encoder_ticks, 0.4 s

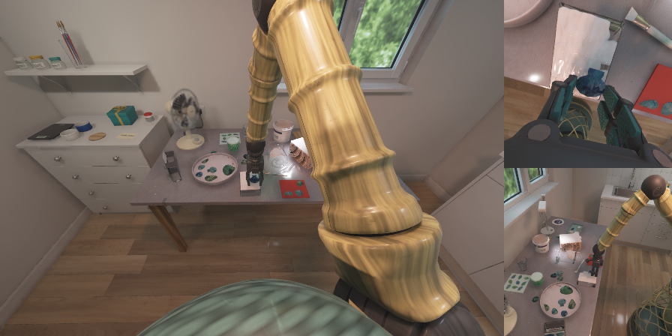R joints 134 3 -7 112 9 -22 8, 681 -295 852, 0 0 -100, -38 -92 -1, 48. Torso joints 633. Base. Head -24 42. Camera 127 -34 1489, 68 -30 -67, -41 -91 0
3570,2079,1973,3319,2145,1798,2138,48,633,0,0,2048,1775,2525

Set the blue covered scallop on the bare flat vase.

3570,2083,1981,3321,2129,1800,2116,40,633,0,0,2048,1776,2525
